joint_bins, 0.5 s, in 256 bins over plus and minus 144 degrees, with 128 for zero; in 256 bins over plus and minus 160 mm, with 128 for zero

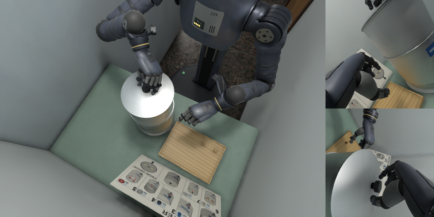R joints 64 29 -42 126 61 -86 -24, 488 -37 357, 63 0 -78, 3 100 2, 32, tips 15 14 124, 15 79 125, 6 44 74, -10 41 66, -22 40 58. L joints -2 21 -4 137 39 -63 -9, 458 131 188, 42 -29 -86, -71 49 -50, 36, tips 15 -12 125, 15 -81 126, 7 -44 74, -10 -41 66, -21 -39 60. Torso joints 686. Base. Camera 695 224 995, -25 -24 -94, -56 82 -6

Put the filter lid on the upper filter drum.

134 126 130 128 132 124 131 85 128 128 128 128 128 128 128 128 128 128 128 128 128 127 130 128 128 128 128 128 128 128 95 128 128 128 128 128 128 128 128 128 128 128 128 128 128 128 128 128 128 128
